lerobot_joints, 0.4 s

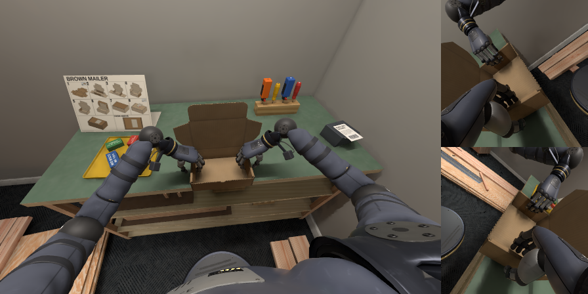R joints 25 49 -27 106 84 -80 -50, 450 -222 939, -2 1 -100, 15 99 0, 35, tips 15 22 124, 21 72 125, 4 72 125, -12 72 121, -27 75 109. L joints 41 18 -42 92 70 -88 -48, 484 22 939, -1 1 -100, 11 99 1, 36, tips 15 -22 125, 21 -72 126, 4 -72 125, -12 -72 122, -27 -75 109. Torso joints 766. Base. Head -13 49. Camera 126 -19 1475, 64 -15 -75, -23 -97 0
{"right_j1.pos": 25.2, "right_j2.pos": 48.8, "right_j3.pos": -26.7, "right_j4.pos": 105.8, "right_j5.pos": 84.4, "right_j6.pos": -80.2, "right_j7.pos": -49.5, "right_grip.pos": 36, "right_thumb_x.pos": 15.3, "right_thumb_y.pos": 22.0, "right_thumb_z.pos": 124.0, "right_index_x.pos": 20.7, "right_index_y.pos": 71.6, "right_index_z.pos": 125.1, "right_middle_x.pos": 4.1, "right_middle_y.pos": 71.9, "right_middle_z.pos": 125.1, "right_ring_x.pos": -12.5, "right_ring_y.pos": 72.2, "right_ring_z.pos": 121.3, "right_little_x.pos": -27.4, "right_little_y.pos": 74.7, "right_little_z.pos": 109.4, "left_j1.pos": 41.1, "left_j2.pos": 18.4, "left_j3.pos": -41.8, "left_j4.pos": 92.4, "left_j5.pos": 69.8, "left_j6.pos": -87.5, "left_j7.pos": -47.8, "left_grip.pos": 37, "left_thumb_x.pos": 15.4, "left_thumb_y.pos": -21.8, "left_thumb_z.pos": 124.7, "left_index_x.pos": 20.7, "left_index_y.pos": -72.3, "left_index_z.pos": 125.7, "left_middle_x.pos": 3.9, "left_middle_y.pos": -72.3, "left_middle_z.pos": 125.2, "left_ring_x.pos": -12.4, "left_ring_y.pos": -72.5, "left_ring_z.pos": 121.8, "left_little_x.pos": -27.3, "left_little_y.pos": -74.8, "left_little_z.pos": 109.3, "t1.pos": 766.0, "forward.pos": 0.0, "left.pos": 0.0, "turn_left.pos": 0.0, "pan.pos": -13.4, "tilt.pos": 48.7}

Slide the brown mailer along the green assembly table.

{"right_j1.pos": 25.0, "right_j2.pos": 48.8, "right_j3.pos": -26.7, "right_j4.pos": 106.4, "right_j5.pos": 84.3, "right_j6.pos": -80.1, "right_j7.pos": -49.1, "right_grip.pos": 36, "right_thumb_x.pos": 15.1, "right_thumb_y.pos": 21.9, "right_thumb_z.pos": 123.9, "right_index_x.pos": 20.8, "right_index_y.pos": 71.2, "right_index_z.pos": 125.1, "right_middle_x.pos": 4.1, "right_middle_y.pos": 71.8, "right_middle_z.pos": 125.1, "right_ring_x.pos": -12.4, "right_ring_y.pos": 72.8, "right_ring_z.pos": 121.2, "right_little_x.pos": -27.3, "right_little_y.pos": 75.2, "right_little_z.pos": 109.4, "left_j1.pos": 40.9, "left_j2.pos": 18.7, "left_j3.pos": -41.6, "left_j4.pos": 92.8, "left_j5.pos": 69.9, "left_j6.pos": -87.6, "left_j7.pos": -47.7, "left_grip.pos": 37, "left_thumb_x.pos": 15.3, "left_thumb_y.pos": -22.3, "left_thumb_z.pos": 124.2, "left_index_x.pos": 20.7, "left_index_y.pos": -72.2, "left_index_z.pos": 125.7, "left_middle_x.pos": 3.9, "left_middle_y.pos": -72.3, "left_middle_z.pos": 124.9, "left_ring_x.pos": -12.4, "left_ring_y.pos": -72.8, "left_ring_z.pos": 121.9, "left_little_x.pos": -27.2, "left_little_y.pos": -74.7, "left_little_z.pos": 109.2, "t1.pos": 766.1, "forward.pos": 0.0, "left.pos": 0.0, "turn_left.pos": 0.0, "pan.pos": -13.3, "tilt.pos": 48.7}
